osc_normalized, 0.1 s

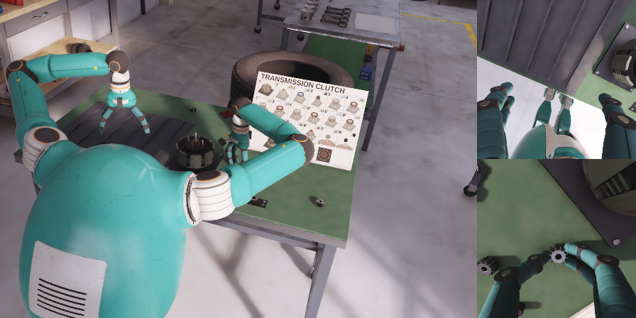R 553 -174 14, 1 0 -100, 65 76 1, 21, tips 0 -18 145, 12 20 146, -12 20 146. L 382 180 167, 0 -1 -100, 39 -92 1, 126, tips 0 75 145, 12 -74 146, -12 -74 146. Base. Camera -718 -490 945, 80 20 -57, 29 -95 8

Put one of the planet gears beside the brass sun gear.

[0.001, -0.001, 0.030, 0.000, 0.000, 0.000, 0.91, 0.000, -0.023, 0.012, 0.000, 0.015, 0.009, 0.000, 0.016, 0.009, 0.000, 0.000, 0.000, 0.000, 0.000, 0.000, -1.00, 0.000, 0.000, 0.000, 0.000, 0.000, 0.000, 0.000, 0.000, 0.000, 0.000, 0.000, 0.000]
